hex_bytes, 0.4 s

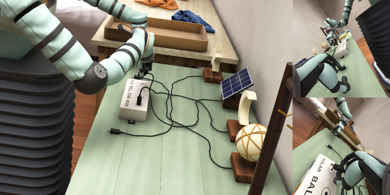R 57 523 1287, 2 99 12, 35 -12 93, 4, tips 15 25 90, 17 48 92, 6 37 55. L 6 554 1528, -17 93 -32, -30 26 92, 17, tips 13 -19 91, 14 -60 91, 5 -37 62. Camera 605, 5 43 90, 99 -12 0

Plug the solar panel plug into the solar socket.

7E18827767884D4671FFF800800800800800800800800800800800800800800800CA0800800800800800800800800800
